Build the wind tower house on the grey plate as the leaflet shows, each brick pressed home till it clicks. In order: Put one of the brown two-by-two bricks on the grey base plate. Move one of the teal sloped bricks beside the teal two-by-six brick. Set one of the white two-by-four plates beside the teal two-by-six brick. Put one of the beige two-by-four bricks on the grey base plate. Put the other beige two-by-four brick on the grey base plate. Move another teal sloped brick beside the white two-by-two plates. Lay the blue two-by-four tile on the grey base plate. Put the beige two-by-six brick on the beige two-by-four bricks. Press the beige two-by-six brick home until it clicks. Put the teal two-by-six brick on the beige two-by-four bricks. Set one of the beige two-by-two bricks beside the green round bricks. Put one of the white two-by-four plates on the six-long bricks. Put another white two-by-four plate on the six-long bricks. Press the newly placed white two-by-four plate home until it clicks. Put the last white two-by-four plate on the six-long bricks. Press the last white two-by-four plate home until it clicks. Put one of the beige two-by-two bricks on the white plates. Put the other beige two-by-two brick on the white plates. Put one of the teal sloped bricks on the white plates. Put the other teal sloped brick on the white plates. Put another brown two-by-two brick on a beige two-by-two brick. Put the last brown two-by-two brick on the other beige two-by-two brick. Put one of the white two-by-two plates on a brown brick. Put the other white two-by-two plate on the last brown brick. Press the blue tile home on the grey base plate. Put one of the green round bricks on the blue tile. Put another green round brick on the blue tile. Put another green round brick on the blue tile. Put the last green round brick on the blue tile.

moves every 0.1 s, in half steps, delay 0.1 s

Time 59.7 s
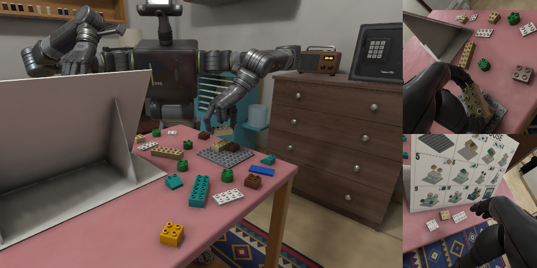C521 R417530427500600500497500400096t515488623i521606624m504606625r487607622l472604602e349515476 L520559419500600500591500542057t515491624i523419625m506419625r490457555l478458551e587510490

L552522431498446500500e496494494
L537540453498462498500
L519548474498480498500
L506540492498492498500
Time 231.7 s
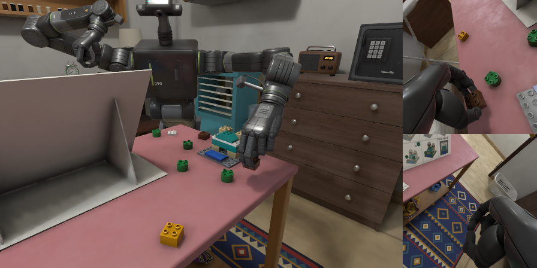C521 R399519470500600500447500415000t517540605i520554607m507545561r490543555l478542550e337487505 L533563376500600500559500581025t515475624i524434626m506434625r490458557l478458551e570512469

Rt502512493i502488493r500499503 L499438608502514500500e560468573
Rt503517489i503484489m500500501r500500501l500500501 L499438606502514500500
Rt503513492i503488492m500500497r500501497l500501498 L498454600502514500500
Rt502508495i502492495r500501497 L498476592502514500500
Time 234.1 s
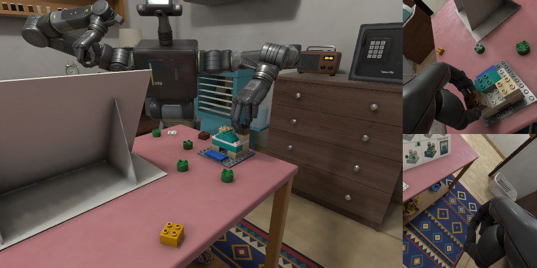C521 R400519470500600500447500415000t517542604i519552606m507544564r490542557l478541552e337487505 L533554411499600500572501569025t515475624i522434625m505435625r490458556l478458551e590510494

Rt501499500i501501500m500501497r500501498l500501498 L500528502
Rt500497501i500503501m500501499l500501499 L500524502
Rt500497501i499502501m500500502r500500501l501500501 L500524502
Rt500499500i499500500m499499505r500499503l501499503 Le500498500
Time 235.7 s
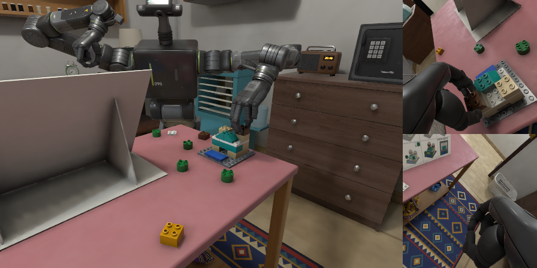C521 R400519470500600500447500415000t517541604i520553606m506544565r490542558l479541553e337487505 L533555411499600500572501569031t515478624i522432625m505432625r490458556l478458551e590510494

Rt503513492i503488492m500500497r500501497l500501498 Li501492500m500492500r500503503l500502505
Rt502508495i502492495r500501497 Lt500503500i501494500r500502506l500501504
Rt501504498i501497498m500500497l500501498 Lm501497500r500501504l501502504
Rt501499501i501501501m500501497r500501498l500501498 L500496502t500499500r500500503l501501504
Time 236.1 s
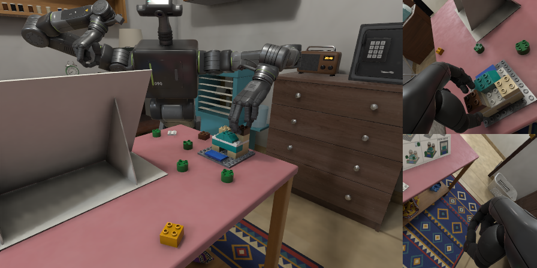C521 R400519470500600500447500415000t517542604i519552606m506544563r490543557l478542552e337487505 L533555411499600500572501569043t515483624i523425626m506425625r490460561l478460555e590510494

Rt501497501i501502501m500501499l500500499 L500484502r500500502l501501504
Ri500502501m500500502r500500501l501499501 L498470504r500500502
Rt500499500i500500499m500499505r500499503l501498503 L490464510500498500500r500500502
Rt501508495i501492495r500499504l501499503 L479470525500496500500t500502500i501498500m500498500r500500502
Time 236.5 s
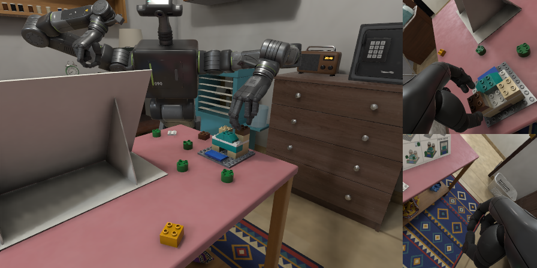C521 R400519470500600500447500415000t518539605i520554607m506545563r490543556l478542551e337487505 L533551411499600500572501569043t515482624i523424626m506424625r490460564l479461559e590509494

Rt502516490i503486490m500500502r500499502 L457490551500490500500r500500502l500500501
Rt502516489i502486490m500501499r500500499l500501499 L438510576500486500500i500498500e513492528
Rt502511494i501491495m500500497r500501497l500501498 L426522588500484498500
Rt502506497i502495497m500500497 L424524590500484498500
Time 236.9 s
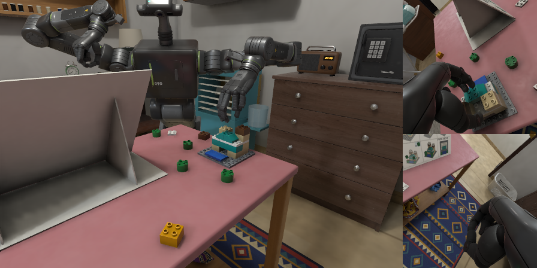C521 R400519470500600500447500415000t516542603i520552605m506544566r490542559l479541553e337487505 L525549420499600500568501573046t515484624i524423626m506422625r490460566l479461560e591508498

Rt501501500i501499500m500500497r499501498l500501498 L426530590502484500500
Rt501497501i500503501m500501497r499501498 L432536584502484500500
Rm500500501r499500500l500499500 L446546565502488500500
Rm500500503r500499502l501499502 L461550545500492500500
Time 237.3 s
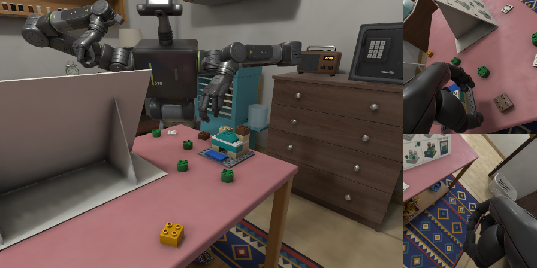C521 R400519470500600500447500415000t517540604i520554607m506545561r490543555l478542550e337487505 L509555439500600500558500581047t515484624i523422626m506422625r490460566l479461560e592508499

Rt501504498i501495498m500499505r500498504l501498503 L479554527e496504488
Rt502512493i502488493 L490546514500498502500
Rt503517489i503484489m500500501r500500501l500500501 L496528506
Rt502513492i502488492m500500497r500501497l500501498
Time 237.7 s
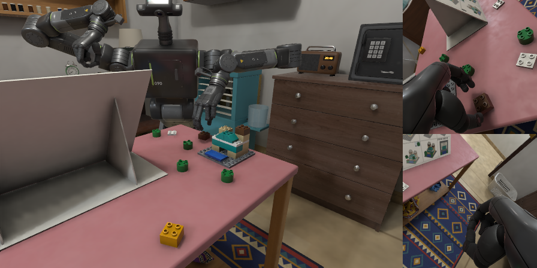C521 R400519470500600500447500415000t517542604i520552606m506544566r490541559l478540553e337487505 L505565444500600500556500583047t515484624i523422626m506422625r490460566l479461560e591509497

Rt501509495i502492495r500501497
Rt501504498i502497498m500500497
Rt500499500i500501500m500501497r500501498l500501498
Rt500497501i500503501m500501499l500501499
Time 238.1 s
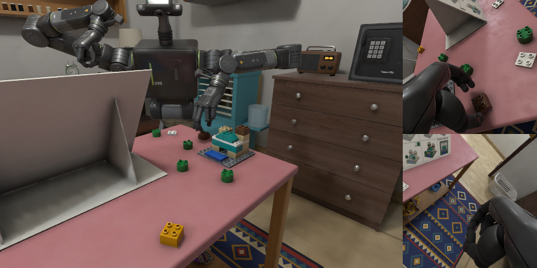C521 R400519470500600500447500415000t517542604i519552606m506544563r490542556l478541551e337487505 L505565444499600500556500583047t515484624i523422626m506422625r490460566l479461560e591509496

Rm500500502r500500501l501500501
Rt500499500i501500500m500499504r500499503l501499503 L502502500
Rt502508495i502492495m500499505r500499504l501498503
Rt503516490i503485490m500500502r500500502l500499502
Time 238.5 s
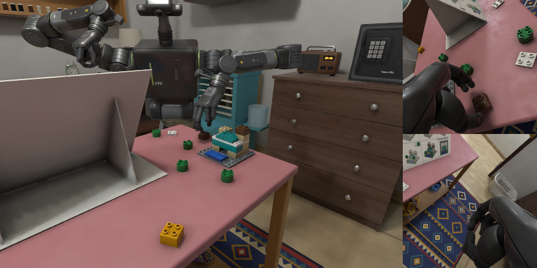C521 R400519470500600500447500415000t517539605i520554607m506544564r490542557l478541552e337487505 L505565444499600500556501583047t515484624i523422626m506422625r490460566l479461560e591509497

Rt503516490i502486490m500501499r500501499l500500499
Rt502511494i500491495m500500497r500501497l500501498
Rt502506497i501495497m500500497
Rt502501500i501499500m500500497r500501498l500501498 L500514502500498498500
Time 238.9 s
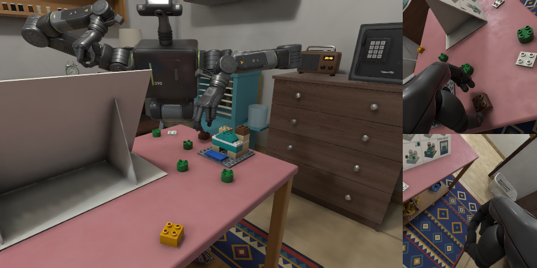C521 R400519470500600500447500415000t516542604i519552606m507544564r490543557l478541552e337487505 L505565444499600500556500583047t515484624i523422626m506422625r490460566l479461560e591510497

Rt501497501i500503501m500501497r500501498l500501498 L498530500
Rm500501500r499500500l501500500 L498538502500498498500
Rm500500503r500499502l501499502 L498534502500498500500
Rt501505498i501495498m500499505r500498504l501499504 L500524502
